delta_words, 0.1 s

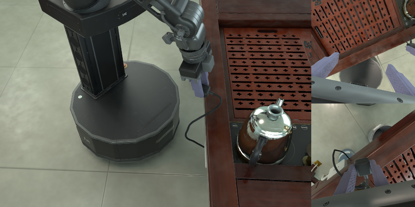R 113 678 638, 21 97 10, 42 -18 89, 33. L 242 447 843, 0 100 0, -67 0 -74, 110. Camera 1507, -3 76 65, 100 3 0

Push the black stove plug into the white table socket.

R left 7 down 3 near 6 tipaway 6 cw 7 tipright 1 close 12 L right 0 tipaway 0
